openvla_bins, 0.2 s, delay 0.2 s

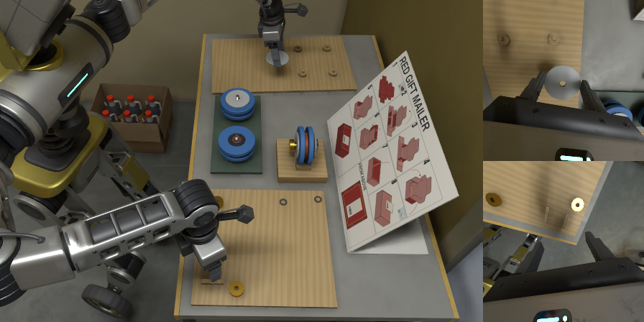R -73 191 814, 0 60 80, 49 70 -52, 81. L 114 -322 1240, 21 61 76, -19 79 -58, 67. Base. Camera 909, 0 -60 -80

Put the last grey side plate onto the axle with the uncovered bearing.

128 128 128 128 128 128 188 109 154 107 128 128 128 144 128 128 128
